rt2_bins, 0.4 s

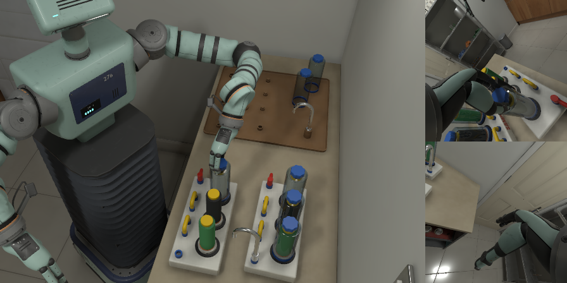R 470 -404 1127, 0 0 -100, 100 0 0, 81, tips 13 -10 103, 18 89 104, 3 90 105. L 477 96 1021, 1 0 -100, -34 94 0, 33, tips 14 -15 104, 18 -61 105, 3 -62 105. Base. Camera 951 -449 1906, -45 50 -74, 74 67 0

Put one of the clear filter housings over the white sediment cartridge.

0 128 128 128 128 128 128 0 128 128 128 128 128 128 128 128 128 128 128 128 128 128 128 100 127 138 129 128 118 129 128 119 129 128 128 128
